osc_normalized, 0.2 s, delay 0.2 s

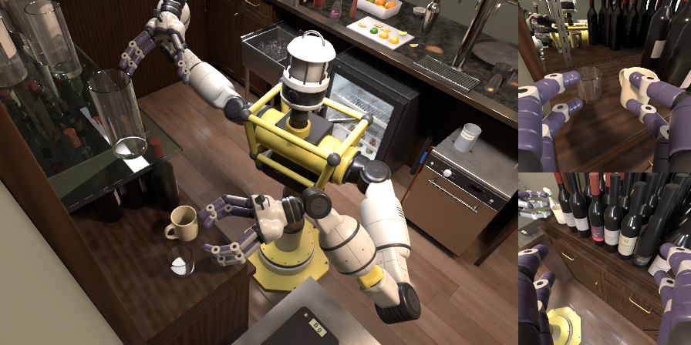R 362 -500 244, 79 36 -50, 41 -91 -2, 202, tips 29 -117 235, 29 116 235, -29 116 235, -29 -116 235. L 725 84 92, 74 -63 -22, -65 -76 1, 89, tips 29 57 234, 29 -58 235, -29 -58 235, -29 58 235. Camera 1143 536 1059, -55 -37 -75, -59 81 3

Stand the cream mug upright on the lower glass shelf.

[-0.001, 0.000, 0.000, 0.000, 0.000, 0.000, -1.00, 0.000, 0.000, 0.000, 0.000, 0.000, 0.000, 0.000, 0.000, 0.000, 0.000, 0.000, 0.000, -0.164, -0.170, -0.051, -0.006, -0.035, 0.198, 0.11, 0.000, 0.000, 0.000, 0.000, 0.000, 0.000, 0.000, 0.000, 0.000, 0.000, 0.000, 0.000]
